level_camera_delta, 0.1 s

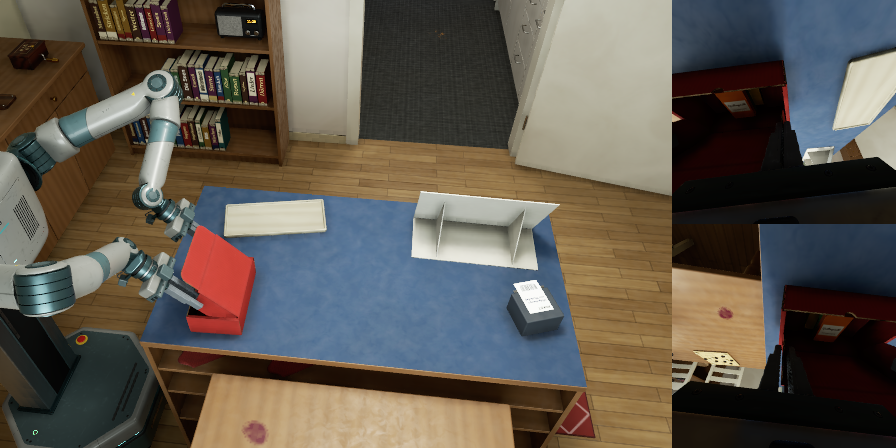R -384 1289 942, 67 74 -5, 11 -3 99, 12. L -366 1289 1159, 66 75 -5, 5 2 100, 2. Base. Camera 1429, 0 72 70, 100 -1 0

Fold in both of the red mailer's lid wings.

R499499500500500499505 L499500499500500500499 B500500500
